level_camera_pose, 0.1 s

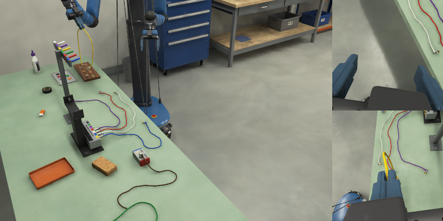R -537 629 1941, 46 72 -52, -75 0 -66, 4. L -122 796 1971, -3 79 -61, -100 0 4, 94. Base. Camera 1056, -1 54 84, 100 2 0
R366657735546572448425500434004 L470699743497579439400500504094 B500500500

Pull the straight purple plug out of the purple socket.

R366657735546572448425500434000 L470699742497579439400500504094 B511535469
